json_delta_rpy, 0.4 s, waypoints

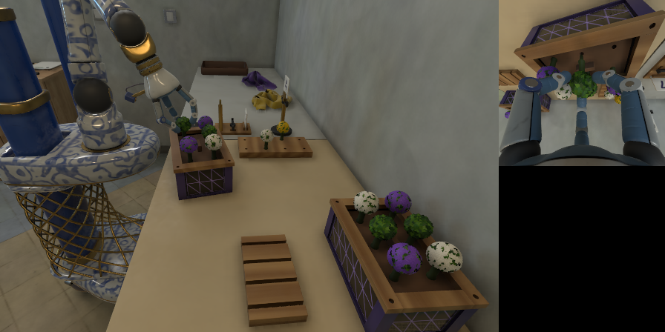R 366 -200 972, 40 -3 -91, 50 84 20, 38, tips 0 -27 146, 22 13 145, -24 14 146. Base. Camera 473 -893 1269, 10 84 -54, 99 -10 4

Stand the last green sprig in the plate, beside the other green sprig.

{"arm": {"position": {"x": 4.2, "y": 1.3, "z": -9.3}, "grip": 0.17, "thumb": {"thumb_x": 0.0, "thumb_y": 5.2, "thumb_z": -1.7}, "index": {"index_x": -6.5, "index_y": -2.4, "index_z": -2.5}, "middle": {"middle_x": 8.5, "middle_y": -4.6, "middle_z": -3.0}}}
